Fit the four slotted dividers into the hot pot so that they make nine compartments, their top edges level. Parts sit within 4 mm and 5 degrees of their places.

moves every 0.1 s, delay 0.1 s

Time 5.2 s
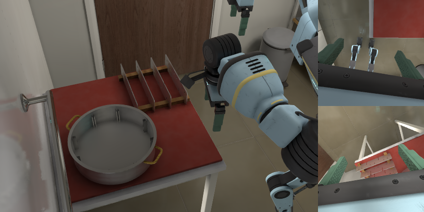C545 R565673516499600500508500400110e625634563 L535684418500600500492500600110e573640351

hold
B502501505
B508503517
B516506533
B523510548
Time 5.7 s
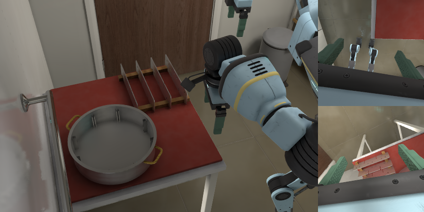C545 R556673508499600500515500401110e615634560 L532683408499600500485500599110e574640346

B528512560
B531514567
B532514569
B531514566
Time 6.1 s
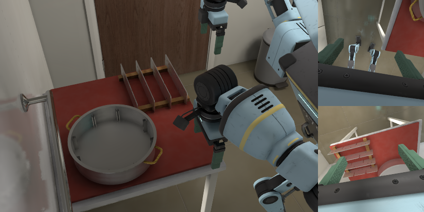C545 R533674481499600500532500405110e579634542 L527684379500600500468500595110e580640323

B527512559
B522510549
B516506534
B508503517
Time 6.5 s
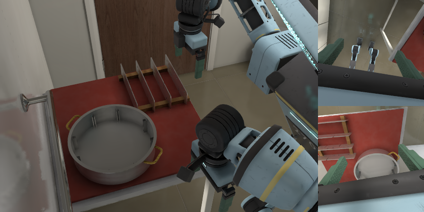C545 R517673456500600500546501411110e554633523 L527684354500600500454500589110e588640307

hold
hold
hold
hold
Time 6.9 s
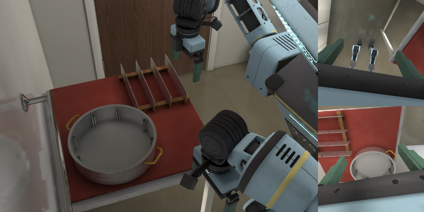C545 R517673455499600500547500411110e553634522 L527683354500600500454500589110e588640307

hold
hold
hold
R495505506500504500493
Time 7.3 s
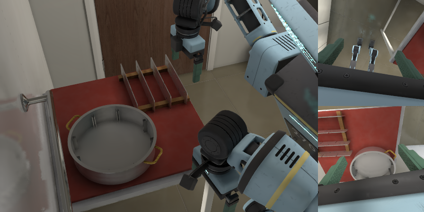C545 R517673455499600500547500412110e553634522 L527684353500600500454500589110e588640307

R489510511500509500486
R483515516500513500500
R481517519500516500493
R480518519500518500500
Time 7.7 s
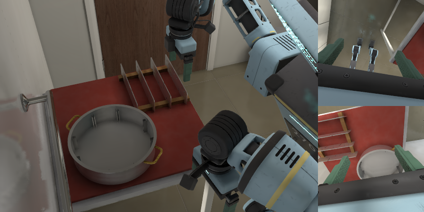C545 R510679462500600500530500404089e552640525 L527684353500600500454500589110e588640307

R481517518500518500493
R482516518500518500500
R482516518500518501493
R482516517500518501500
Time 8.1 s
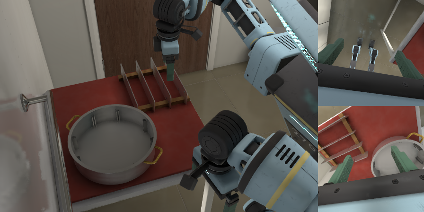C545 R502687470499600500502500400075e551647528 L527684353500600500454500589110e588640307

R483516516500518500494
R483515516500518500500
R483514517501518500493e500505502
R484514516501518500500e500503501
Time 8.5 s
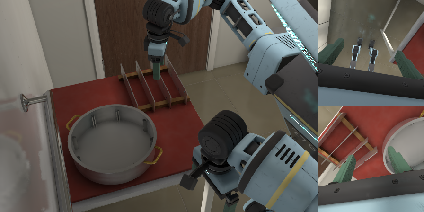C545 R495693477500600500475500403062e550651530 L527684353500600500454500589110e588640307

R484515516500518500493e500505502
R484515516500518501500
R484515516500518501493
R484515516500517500500
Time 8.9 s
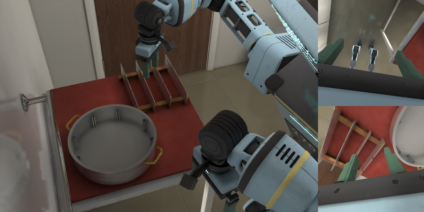C545 R488700485499600500449499414048e550653530 L527684353500600500454500589110e588640307

R484516516500517500493
R483517516500518500500
R483517516500518500493
R483517516500518500500
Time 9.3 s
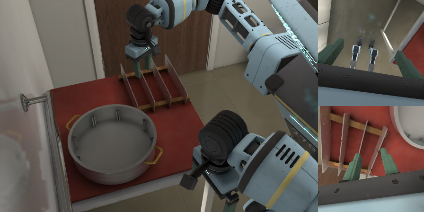C545 R481707492500600500429500430034e548655530 L527684353500600500454500589110e588640307

R483518516500518500500
R483519517500518500500
R483521517501518500500
R483523517501518501500
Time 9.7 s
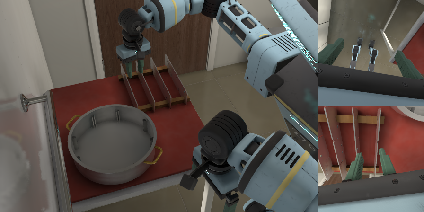C545 R473716499500600500412500452034e545658529 L527684353500600500454500589110e588640307

R483524517500517501500
R486522514500512500500
R490518510500506500500
R495510505500502501500
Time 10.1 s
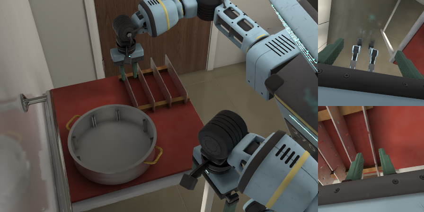C545 R467725505500600500405500469034e541660527 L527684353500600500454500589110e588640307

hold
R500500500500500500500
hold
hold
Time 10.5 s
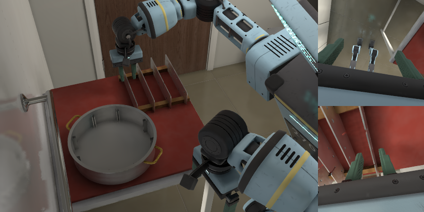C545 R467726506499600500405500470034e541660527 L527684353500600500454500589110e588640307

R499508500
R500516501501500500500
R500521501
R500522500500500500490
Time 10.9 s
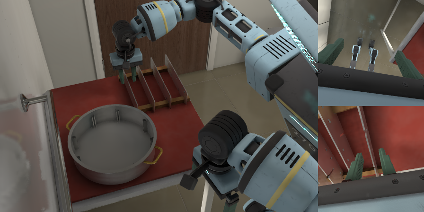C545 R467732506500600501405500470034e540661526 L527684353500600500454500589110e588640307

R500520500
R500516500
R500509500
hold
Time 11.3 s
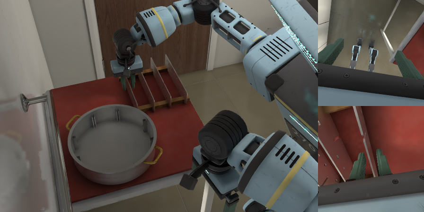C545 R467738506500600501405500470024e539663526 L527684353500600500454500589110e588640307

hold
R500500500500500500476
hold
hold
hold
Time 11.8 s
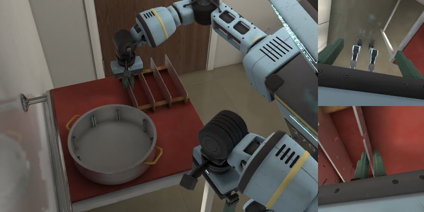C545 R467739506500600501405500470003e539663526 L527684353500600500454500589110e588640307

R500498500
R500490500
R500479500
R499466500
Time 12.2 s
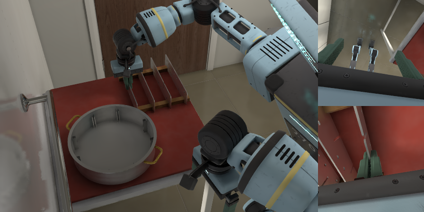C545 R467736506500600501405500470003e540662526 L527684353500600500454500589110e588640307

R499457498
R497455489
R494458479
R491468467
